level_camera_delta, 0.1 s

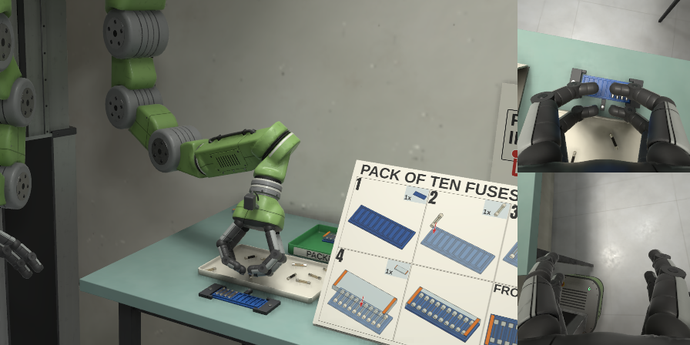R -416 534 1168, 54 82 -19, -51 13 -85, 126, tips 18 -74 147, 18 74 147, -18 74 147, -18 -74 147. L -1 544 1286, -19 87 -45, -94 -2 35, 13, tips 18 15 130, 18 -14 131, -18 -14 130, -18 15 132. Base. Camera 590, 1 26 97, 100 -4 0

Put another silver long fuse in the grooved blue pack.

R500500500 L529491516505480500501t500500500i500500500m500500500r500499500 B500500500
